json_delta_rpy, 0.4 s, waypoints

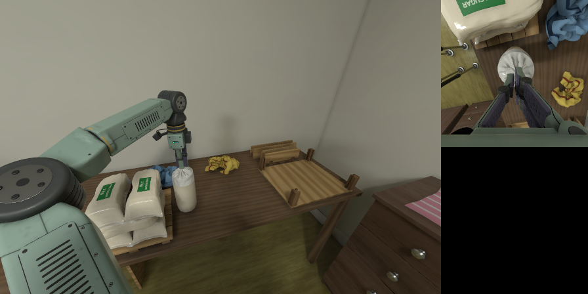R 768 -77 240, 0 0 -100, 95 -31 0, 1. Base. Camera 240 -34 598, 81 -32 -48, -37 -93 0

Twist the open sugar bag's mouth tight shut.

{"arm": {"position": {"x": -0.1, "y": 0.1, "z": -1.6}, "rotation": {"roll": -0.1, "pitch": 0.0, "yaw": -51.6}, "grip": 0.00}, "base": {"forward": 0.1, "left": 0.2, "turn_left": 0.0}}
